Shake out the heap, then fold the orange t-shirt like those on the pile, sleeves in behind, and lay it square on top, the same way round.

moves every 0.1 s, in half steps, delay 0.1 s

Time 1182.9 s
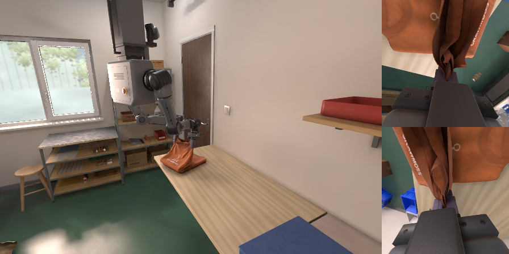C516 R498655617482597482567526569011e470591552 L459655654482597481433474431010e395590625

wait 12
R499500498 L497500499 B501500500
R498500497 L496500498 B502500500
R497500495 L495500496 B502500500
R494500494 L495498496 B503500500
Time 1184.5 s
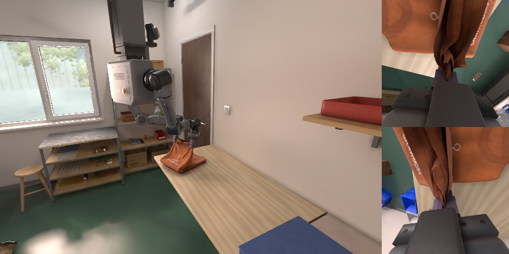C516 R498655617482597482567526569011e470591551 L459656654482597481433474431010e395590625

R493500493 L494500494 B504500500
R494500494 L494500494 B505500500
R493500493 L492500491 B506499500
R490500492 L489500490 B506499500
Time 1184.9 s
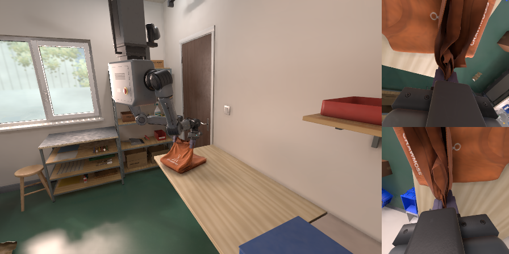C516 R498655616482597482567526569011e471592551 L459655654482597482433474431010e394591626

R489498490 L491500489 B507500500
R488500488 L488500488 B507500499
R488500488 L487498489e488502503 B508500499
R487500487e504502488 L487500487e488502503 B509500500
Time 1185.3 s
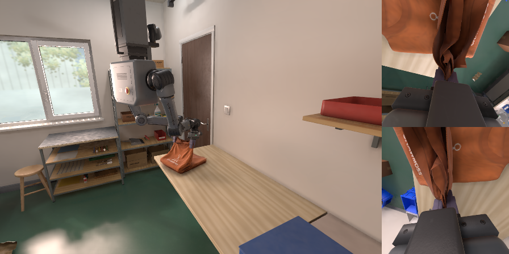C516 R497655616482597482568525569011e472593550 L459656654482597482433474431010e393592627

R485500488 L487500487 B510500500
R484500486 L484500486 B510500500
R484500482 L483500484 B511499500
R484500482 L482500483 B511499500
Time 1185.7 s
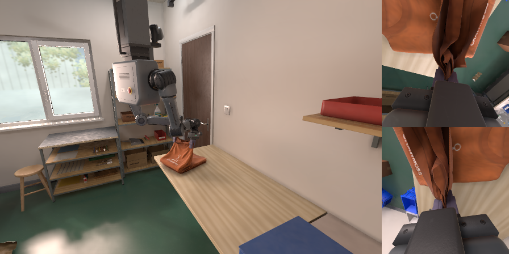C516 R497655616482597482568525569011e475594549 L459655654482597481433474431010e392593630

R483498484 L484500482 B512500500
R480500482 L481500484 B512500500
R480500482 L478500483 B513500499
R481500481 L480500479 B514500499
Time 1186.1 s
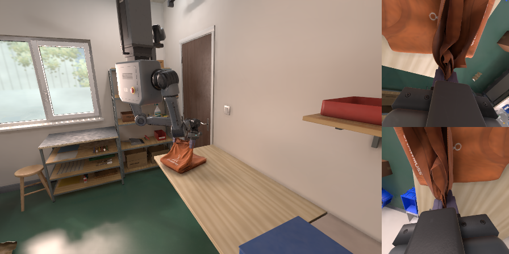C516 R497655616482597482567525569011e478595548 L459656654482597482433474431010e391594633

R480500479 L480500479 B514499500
R480500479 L479500480 B514499500
R478500476 L479500478 B515500500
R477500479 L477500479 B515500500
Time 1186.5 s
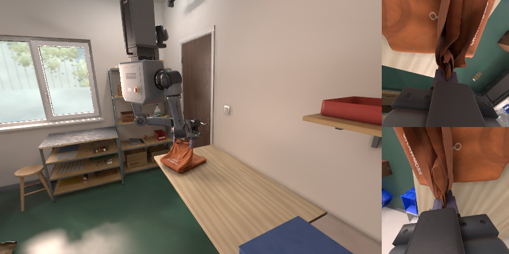C516 R497655616482597482568526569011e481595546 L459656654482597482432474431010e390595636

R476500480 L477498481e474500504 B515500500
R476500477 L475500475 B516499499
R476500477e503500477 L476500477 B516499499
R476500477 L476500477 B517500500
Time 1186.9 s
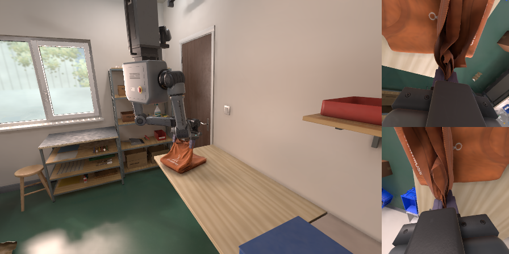C516 R497655616482597482568525569011e485596545 L458655653482597482432474431010e389596641

R476500477 L475500475 B517500500
R474500476 L474500476 B517499499
R475500475 L475500475 B517499499
R475500475 L475500475 B517500500
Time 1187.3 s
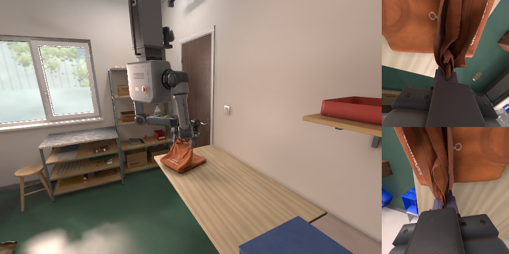C516 R497655616482597482568525569011e490596545 L459655653482597482432474431010e388596645

R474500476 L475500478 B517500500
R473500475 L474500476 B517500500
R474500473 L474500473e473496502 B517499499
R475500475 L473500475 B517499499
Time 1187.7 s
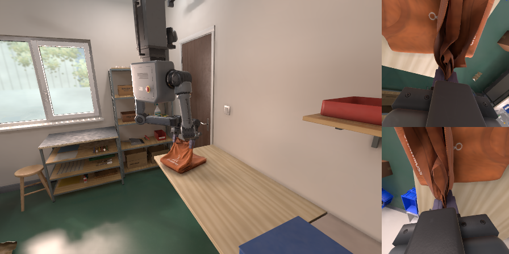C516 R497655615482597482568525569011e494595544 L458655653482597482432474431010e387596649

R475500475498498501500 L475500475 B517499500
R475500475e504496479 L474500473 B517500500
R474500476e503496477 L474500476 B517500500
R474500476e498494478 L474500476 B517500500
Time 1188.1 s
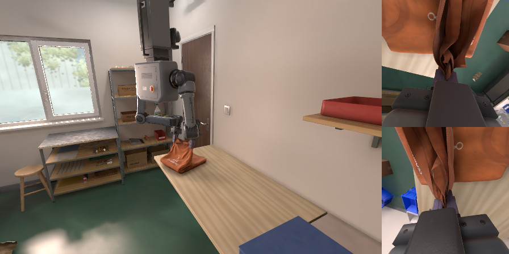C516 R496655615482597481567526569011e499595544 L458656653482597481432474431010e387595654

R474498476e495494477 L475500475 B517499499
R475500475e495494477 L476500477 B517499499
R478500476e498496478 L475500475 B517500500
R476500477e496494479 L475498478 B516500500
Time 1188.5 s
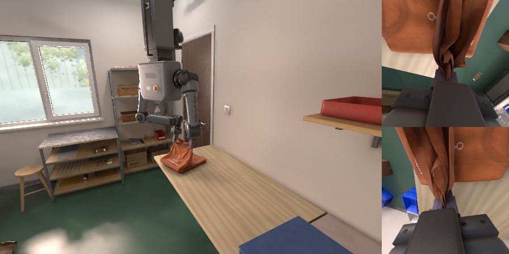C516 R496655615482597481568526569011e503593544 L458656653482597481432474431010e387594658

R475500478e496494479 L475500478 B516500500
R476500477e497494480 L478500476 B516499500
R477500479e497494480 L477500479 B515499499
R480498479e496494482 L477500479 B514500499
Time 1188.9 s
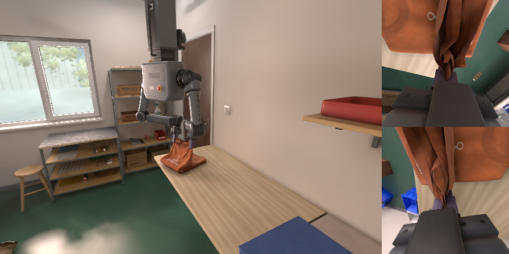C516 R496655615482597481568526569011e508592544 L458655653482597482432474431010e387592663

R477500479e497494483 L477500479 B514500500
R479500480e498494485 L479500480 B514500500
R481500481e498494485 L481500481 B514499500
R481500481e496494486 L481500481 B513499500
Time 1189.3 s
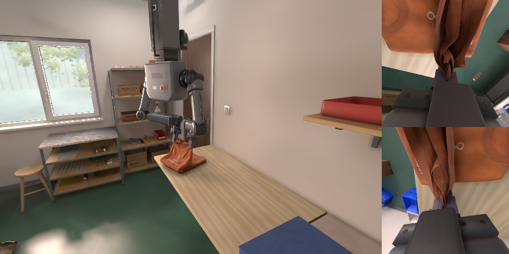C516 R496655615482597481568526569011e511591545 L458656653482597482432474431010e387591666

R481500481e496494486 L481500481 B513500500
R482500483e496494486 L481500484 B512500499
R482500485e497496488 L482500485 B511500499
R483500484e498496489 L485500483 B511500500
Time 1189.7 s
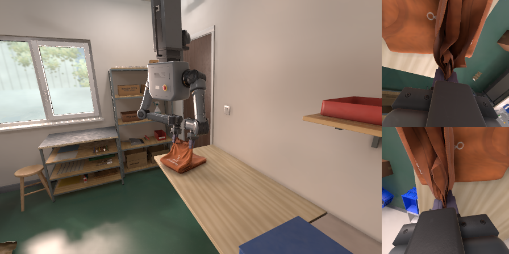C516 R496655615482597481568526569011e515589545 L458656653482597482432474431010e388589669

R483500484e498494489 L485500483 B510500500
R487498487e498494489 L485498488 B510499500
R486500485e498496489 L486500485 B509499500
R490500487e496496490 L487500487 B508500500
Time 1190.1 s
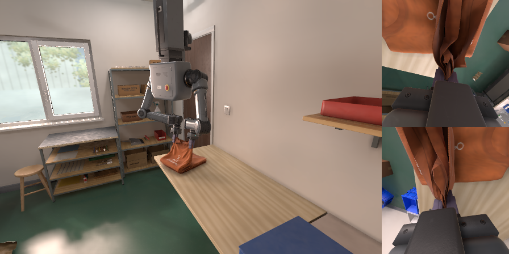C516 R496655615482597481568526569011e517588546 L458655653482597482432474431010e389588672

R488500488e498496492 L487500489 B508500500
R488500491e499496494 L488500491 B507500500
R492500491e499498494 L492500491 B506500499
R492498491e499498494 L493500493 B505500499
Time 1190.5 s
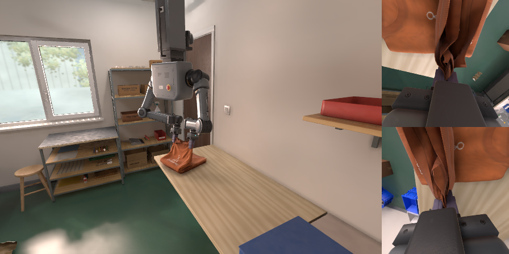C516 R496655615482597481568526569011e519588546 L458656652482597482432474431010e389587673

R491500494e500498496 L493500493 B505500500
R494500494e499498498 L496498493 B504500500
R495500496e499498498 L495498496 B504500500
R495500496e498498497 L495500496500498500500
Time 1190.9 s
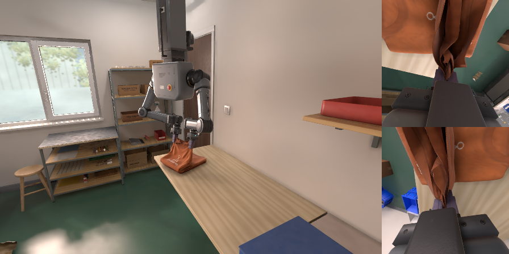C516 R496655614482597481568526569011e521587547 L458655652482597482432474432010e390587675

Re499500498 B502500500
R498500497 L498500497
hold
hold
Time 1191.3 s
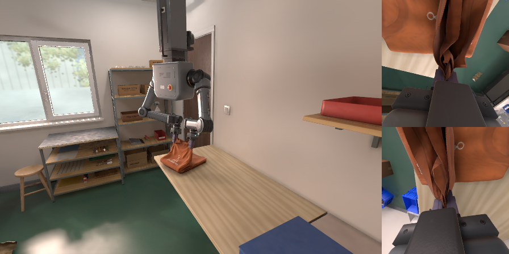C516 R496655614482597481568526569011e521587547 L458655652482597482432474431010e390587675

hold
hold
hold
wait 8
R505504504498500501500 L504504502498500501500
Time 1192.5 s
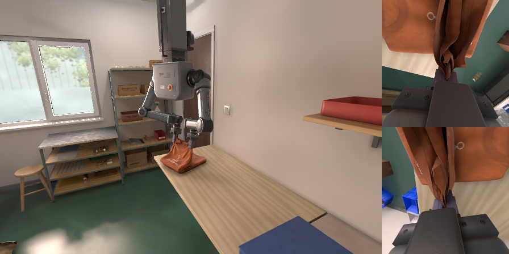C516 R496655614482597481568526569011e521587547 L458655652482597482432474431010e390587675

R508508509498500504500 L507508507497500502500
R513512513496500505500 L513512513496500505500
R517516516494500506500 L516516518494500506500
R520518521494500506500 L520518521494500506500
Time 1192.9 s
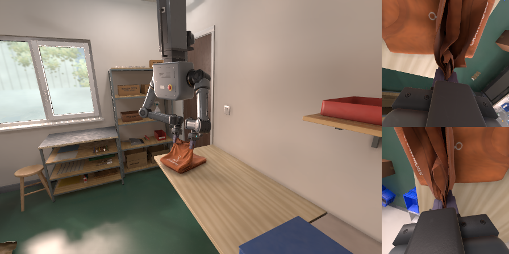C516 R498658616479596479567529568011e518588549 L460658654480596479433471432010e392588672

R520518521493500504500 L519520519494500506500
R519520519495498503500 L517520520496500505500
R520520518496500505500 L518520517494500506500
R516520518494500506500 L518520517494500506500
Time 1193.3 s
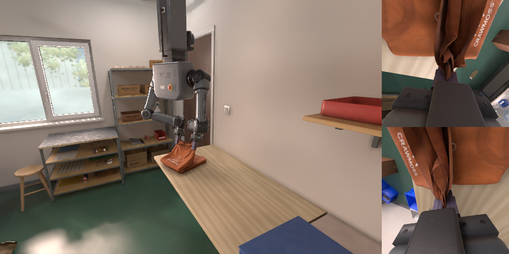C516 R502662621476594475566534567011e514590555 L464662659476594476434466433010e398590668

R519520519494500506500 L519520519494500506500
R519520519494500506500 L516520518494500506500
R518522517494500506500 L517522516494500506500
R518522517496498505500 L517522516496500505500
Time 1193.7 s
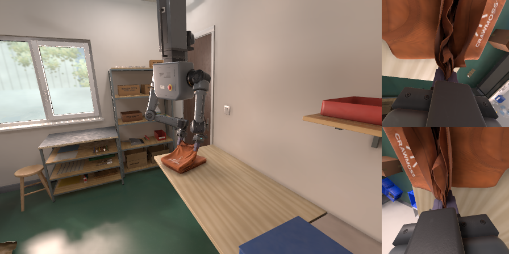C516 R506667625472592471564540565011e510593562 L468667663472592471436460435010e405593665

R518522517494500506500 L518522517494500506500
R515522517491500508500 L515522517493500507500
R517522516489500509500 L515522517490500511500
R516522514490500511500 L515522517488500512500
